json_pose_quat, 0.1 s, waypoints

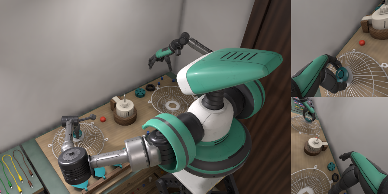R 528 -243 277, 0 1 -100, 77 64 1, 96, tips 15 -12 123, 24 105 124, 6 106 125, -10 40 66, -22 39 60. L 544 305 100, -1 -1 -100, -94 34 1, 46, tips 15 -16 125, 24 -76 126, 6 -77 125, -10 -43 56, -22 -41 51. Base. Camera -349 637 1159, 56 -49 -67, -64 -77 4
{"right": {"position": [0.528, -0.243, 0.277], "rotation": [0.001, 0.425, 0.905, 0.004], "gripper": 0.096, "thumb": [0.015, -0.012, 0.123], "index": [0.024, 0.105, 0.124], "middle": [0.006, 0.106, 0.125], "ring": [-0.010, 0.040, 0.066], "little": [-0.022, 0.039, 0.060]}, "left": {"position": [0.544, 0.305, 0.100], "rotation": [0.009, 0.574, -0.819, 0.003], "gripper": 0.046, "thumb": [0.015, -0.016, 0.125], "index": [0.024, -0.076, 0.126], "middle": [0.006, -0.077, 0.125], "ring": [-0.010, -0.043, 0.056], "little": [-0.022, -0.041, 0.051]}, "base": [0.000, 0.000, 0.000]}

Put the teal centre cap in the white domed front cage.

{"right": {"position": [0.528, -0.244, 0.277], "middle": [0.005, 0.106, 0.125], "ring": [-0.010, 0.041, 0.066], "little": [-0.021, 0.039, 0.060]}, "left": {"position": [0.544, 0.306, 0.097], "rotation": [0.015, 0.574, -0.819, 0.005], "gripper": 0.032, "thumb": [0.016, -0.026, 0.124], "index": [0.023, -0.071, 0.125], "middle": [0.006, -0.072, 0.124], "little": [-0.021, -0.040, 0.052]}}
